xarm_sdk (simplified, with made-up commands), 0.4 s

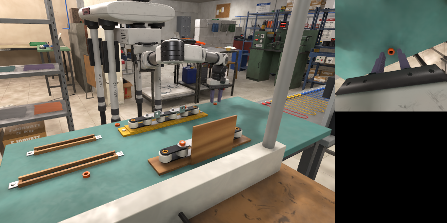R 525 276 27, -1 0 -100, -34 -94 1, 34. Base. Camera 1245 -577 399, -75 54 -38, 58 81 2
arm.set_servo_cartesian([525.4, 275.7, 27.0, 179.7, 0.4, -20.0])
arm.set_gripper_position(263)
base.move(0.0, 0.0, 0.0)

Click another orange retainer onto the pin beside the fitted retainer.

arm.set_servo_cartesian([525.5, 275.7, 14.7, 179.8, 0.3, -19.9])
base.move(0.0, 0.1, 0.0)
